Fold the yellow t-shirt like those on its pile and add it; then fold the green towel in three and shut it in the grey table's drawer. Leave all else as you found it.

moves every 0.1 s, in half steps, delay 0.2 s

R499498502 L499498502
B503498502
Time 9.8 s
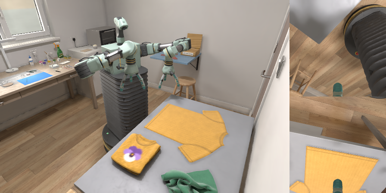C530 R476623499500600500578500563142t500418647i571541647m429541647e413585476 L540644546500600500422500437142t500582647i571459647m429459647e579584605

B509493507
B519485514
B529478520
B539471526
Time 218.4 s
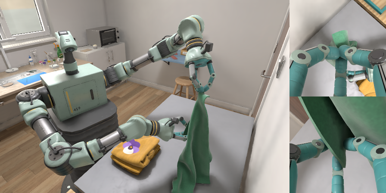C530 R543627392591534525485582444019t500481646i514508646m486508646e424619352 L549571382511576436421468447001t500509644i504498641m488499643e527559480

Rt500504500
Rt500507497i491495495m509495495
Rt500502500i499500500m501500500
Rt500503501i498499501m503498501
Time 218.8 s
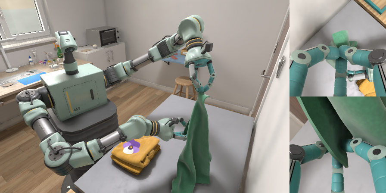C530 R543627392591534525485582444011t500486646i511506646m489506647e424619352 L549571382511576436421468447001t500509644i504498641m488499643e527559480

Ri502502501
Rt500504500m504498500
Rt500505500m506497499
Rt500505500m506497499
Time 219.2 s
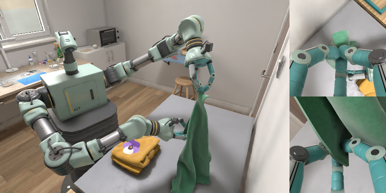C530 R543627392591534525485582444006t500489647i511506647m491505647e424619352 L549571382511576436421468447001t500509644i504498641m488499643e527559480

Rt500505500m506497499
Rt500506499m506497499
Rt500507499i499500500
Rt500509495i490495495m511493493
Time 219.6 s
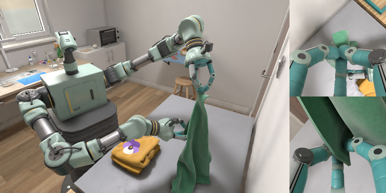C530 R543627392591534525485581444003t500493648i513507647m495503648e424619352 L549571382511576436421468447001t500509644i504498641m488499643e527559480

Rt500519488i478487486m523485482
Rt500527481i468481476m533479470
Rt500527481i468481475m533479469
hold
hold
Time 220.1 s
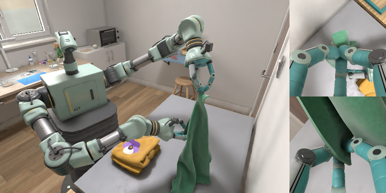C530 R543627392591534525485582444000t500495647i511507646m496504648e424619352 L549571382511576436421468447001t500509644i504498641m488499643e527559480

hold
hold
hold
hold
hold
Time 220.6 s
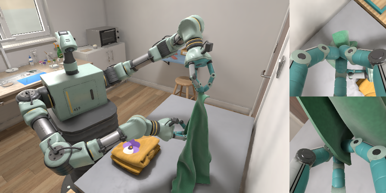C530 R543627392591534525485581444000t500495647i511507646m496504648e424619352 L549571382511576436421468447001t500509644i504498641m488499643e527559480

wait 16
L496496500500498500500
R492492499497500501500 L496494500498490506500
R489488495496502500500 L496490500495482513500
R485482489493502501500 L494488498490474518500
R481482488491502501500 L494486498490472520500
R480478485489502500500 L493484497490472520500
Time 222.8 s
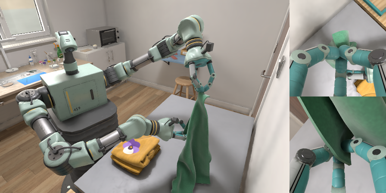C530 R542627391591535524484581443000t500495647i511507646m496504648e424618351 L549571382512576436425465444001t500509644i505498641m488499643e527559480

R478478484489502500500 L494482498491472520500
R478474480488502502500 L493480497490472520500
R474474478488502502500 L493478495490472520500t500482488
R473472478487504501500 L493478495490472520500
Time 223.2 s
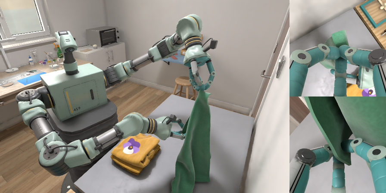C530 R539624389591536521483578439000t500495647i511507646m496504648e422615349 L548569381514574434440453435001t500509644i505498641m488499643e527559481

R469470476487504501500 L493478495490472520500
R468468473487504501500 L493476497490472520500
R467464471486502503500 L491476496489474521500
R466462468484502502500 L493474495489474521500
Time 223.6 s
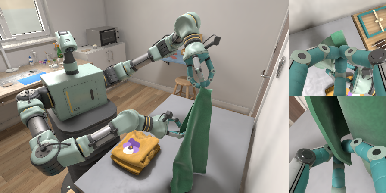C530 R535620384591538516481573434000t500495647i511507646m496504648e419610346 L548565380516571432458443430001t500509644i505499641m488499643e526558481

R464460467484504502500 L493474495489474521500
R463458465484504502500m533479469 L493474495489474521500
R459456463484504502500 L492474494489474521500
R458452461481504503500 L492474494487474521500
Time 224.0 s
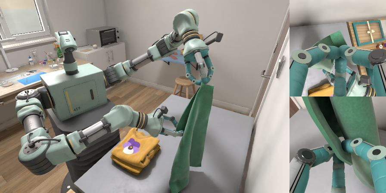C530 R530614379591540511480566428000t500495647i511507646m496504648e414603342 L548562379519569430477434429001t500509644i505499641m488499643e526557480

R457450458481504503500 L492474494487474521500
R457446458481504503500 L493474495486474522500
R458444456481504503500 L493474495486474522500
R458440456481504503500 L493474495486476522500
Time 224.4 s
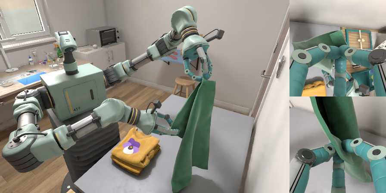C530 R525608373591542505477559423000t500495647i511507646m496504648e408595339 L547558378521567429494428431001t500509644i505499641m489499643e525556479

R458438456481504503500 L493474495486476522500
R456434455481504503500 L493474495486476522500
R458432456481504503500 L493476495488476523500
R460430455481504503500 L491476496488476523500
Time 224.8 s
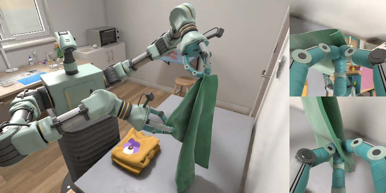C530 R518599365590544499474550417000t500496647i511507646m496504648e401586337 L546554377522564427514423437001t500509644i505499641m489498643e525555479

R464430457481504503500 L491478496486476522500
R466430457481504503500 L493480497486476522500
R468428463481504503500 L495482496486478522500
R472428464481504503500e475444513 L495484496485478524500
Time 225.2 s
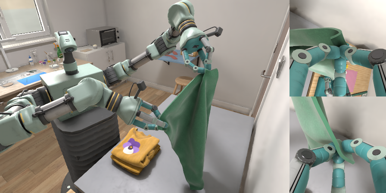C530 R511588357589545492472540413000t500496647i511507646m496504648e394576336 L546551376524562425533422447001t500509644i505499641m489498643e524554478

R475430468480504502500e479448515 L494484498485478524500
R478432469481504503500e485454515 L494486500485478524500
R479436474481504503500 L496486500485478524500
R482440475483504504500 L496490500484478523500
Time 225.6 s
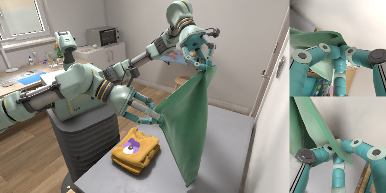C530 R506575349588545484469528409000t500496647i511508646m496504648e389567338 L545548375526559423553425461001t500509644i505500641m489498643e524554477

R485446479481504503500 L496494500484478523500e503504503
R488452482483504504500 L497496501484478523500
R489454485483504504500 L497496501485478524500
R490456487483504504500 L497498501485480526500
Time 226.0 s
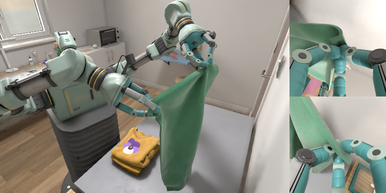C530 R503565344586545477466518408000t500496647i511508647m496504648e387560341 L545546375528555422567430475001t500509644i505500641m489498643e524555478

R490458487484504502500 L497498501485480526500
R492460488484504502500 L497498503483480525500
R494464489486504503500 L497498503484480523500
R493466491486504503500 L497498503484480523500
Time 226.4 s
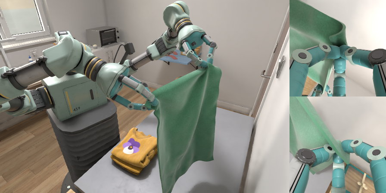C530 R502557342585544471464508407000t500495647i511508647m496504648e387555344 L545546375530553420579440490001t500509644i505500641m489498643e525556479

R494468493488502504500 L497498501485480526500
R494470493488502502500 L497496501485480526500
R494472493488502502500 L497496501483482525500
R494476493490502502500 L497496503483482525500
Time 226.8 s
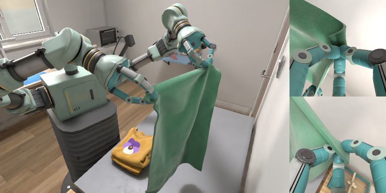C530 R502553340584543466462500407000t500495647i511507647m496504648e387551347 L545546375532550419587450504001t500509644i505500641m489497643e526558480

R493478495490502502500 L497498503483482525500
R495480496493502501500 L498498504483482525500
R495484496493502501500 L499498502483482525500
R495488496496502500500
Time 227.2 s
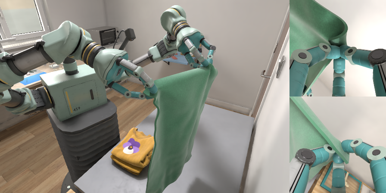C530 R501548339582542462461493408000t500495647i511507647m496504648e388548349 L545546375533546418593467519001t500509644i505500641m489497643e527559481

hold
L499498502499498502500
hold
hold
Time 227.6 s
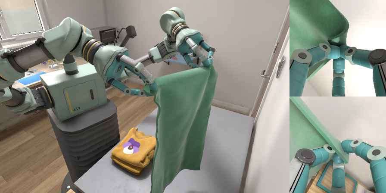C530 R502546338582541460461490409000t500495647i511507647m496504648e388547350 L545546375535544417594480529001t500509644i505500641m490496643e528561481

hold
hold
hold
hold
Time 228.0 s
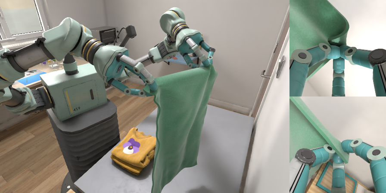C530 R502546338582541460460490409000t500495647i511507647m496504648e388547350 L545546375535544417594480529001t500509644i505500641m490496643e528561481

hold
hold
hold
hold
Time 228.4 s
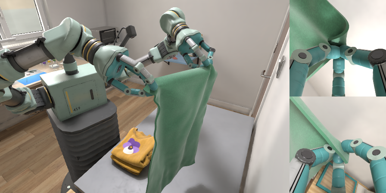C530 R502546338582541460460490409000t500495647i511507647m496504648e388547350 L545546375535544417594481529001t500509644i505500641m490496643e528561481

hold
hold
hold
hold
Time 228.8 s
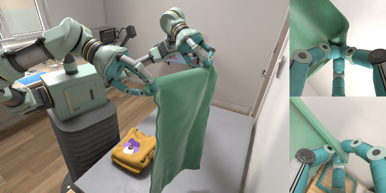C530 R502546338582541460460490409000t500495647i511507647m496504648e388547350 L545546375535544417594481529001t500509644i505500641m490496643e528561481

hold
B500504502
B498513506
B496525512
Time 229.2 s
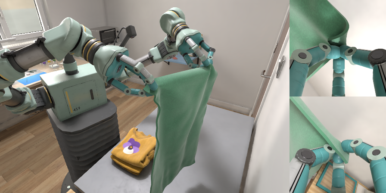C530 R502546338582541460460490409000t500495647i511507647m496504648e388547350 L545546375535544417594481529001t500509644i505500641m490496643e528561481

R504496510 B494536518
B493546523
L507498514 B492554527
B490561530
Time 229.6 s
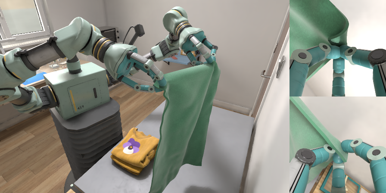C530 R510546346583541463463490408000t500495647i511507647m496504648e398547356 L552546384537544418593480532001t500509644i505500641m490496643e533561492

B489564532
B489566533
B489566533
B490564532
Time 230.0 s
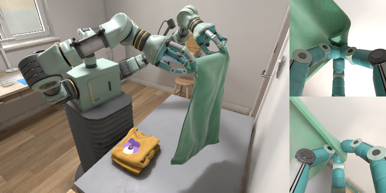C530 R535546375586541469471490405000t500495647i511507647m496504648e421547375 L574546417544544422590481539001t500509644i505500641m490496643e545561521

B490560529
B492553526
B493545522
B495535518
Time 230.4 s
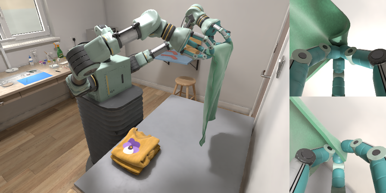C530 R559546409588541477479489403000t500495647i511507647m496504648e446547397 L595546454550544426586481547001t500509644i505500641m490496643e556561553

B496524512
B498512506
hold
hold
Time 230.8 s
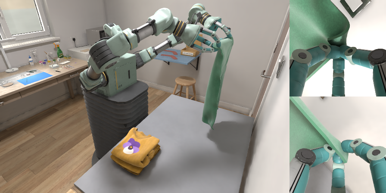C530 R572546429589541481484489402000t500495647i511507646m496504648e458547411 L605546475554544428584481551001t500509644i505500641m490496643e561561573

hold
hold
hold
hold
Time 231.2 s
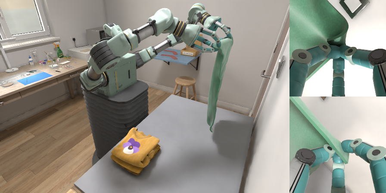C530 R571546428589541482485490402000t500495647i511507646m496504648e459547412 L604546475555544429583480552001t500509644i505500641m490496643e561561574

hold
hold
R494498498 L494496498500500500500
hold
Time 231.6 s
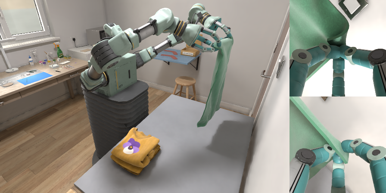C530 R572546430589541482485490402000t500495647i511507646m496504648e460547412 L605546476555544429583481552001t500509644i505500641m490496643e561561574

R497498501500500500500
hold
L497498501
hold
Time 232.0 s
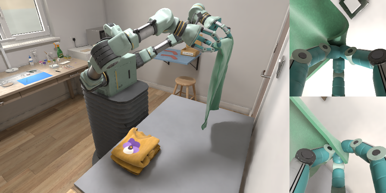C530 R572546429589541482485490402000t500495647i511507646m496504648e460547412 L605546476554544428583481552001t500509644i505500641m490496643e561561574

hold
hold
hold
hold
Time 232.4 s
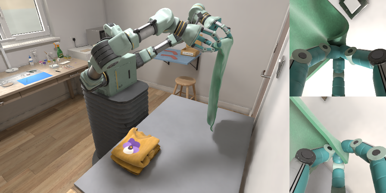C530 R572546429589542482485490402000t500495647i511507646m496504648e460547412 L605546476554544428583481552001t500509644i505500641m490496643e561561574

hold
hold
hold
hold
